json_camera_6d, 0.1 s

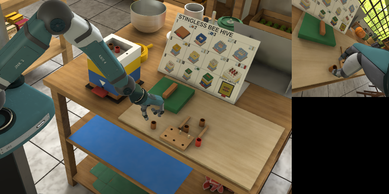R 30 76 1401, 1 74 67, 95 -22 23, 24, tips 15 20 125, 15 74 126, 6 44 74. Base. Camera 1053, 4 -75 -66
{"arm": {"position": [0.030, 0.076, 1.401], "rotation": [-0.324, -0.633, 0.704, 0.946, -0.224, 0.234], "gripper": 0.024, "thumb": [0.015, 0.020, 0.125], "index": [0.015, 0.074, 0.126], "middle": [0.006, 0.044, 0.074]}, "base": [0.000, 0.000, 0.000]}

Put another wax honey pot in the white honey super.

{"arm": {"position": [0.033, 0.087, 1.402], "rotation": [-0.317, -0.635, 0.705, 0.949, -0.219, 0.229], "gripper": 0.024, "thumb": [0.015, 0.020, 0.125], "index": [0.015, 0.074, 0.126], "middle": [0.006, 0.044, 0.074]}, "base": [0.000, 0.000, 0.000]}
